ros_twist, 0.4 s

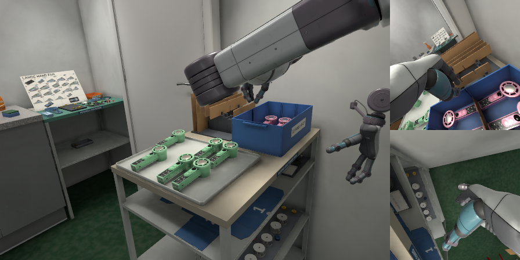R 302 -120 788, 39 72 -58, -41 -42 -81, 119, tips 21 -14 152, 30 130 154, 6 130 155. L 665 -57 994, 18 5 -98, -95 -24 -19, 6, tips 21 -44 153, 33 -71 155, 10 -71 154. Base. Camera -59 763 1237, 78 -53 -33, -58 -81 -7

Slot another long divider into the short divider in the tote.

right_twist: {linear: {x: 0.000, y: 0.000, z: 0.000}, angular: {x: 0.00, y: 0.00, z: 0.00}}
right_gripper: {position: 0.119}
right_thumb: {thumb_x: 0.000, thumb_y: 0.000, thumb_z: 0.000}
right_index: {index_x: 0.000, index_y: 0.000, index_z: 0.000}
right_middle: {middle_x: 0.000, middle_y: 0.000, middle_z: 0.000}
left_twist: {linear: {x: 0.236, y: 0.033, z: 0.004}, angular: {x: 0.05, y: -0.23, z: -0.01}}
left_gripper: {position: 0.006}
left_thumb: {thumb_x: 0.000, thumb_y: 0.000, thumb_z: 0.000}
left_index: {index_x: 0.000, index_y: 0.000, index_z: 0.000}
left_middle: {middle_x: 0.000, middle_y: 0.000, middle_z: 0.000}
cmd_vel: {linear: {x: 0.000, y: 0.000}, angular: {z: 0.000}}
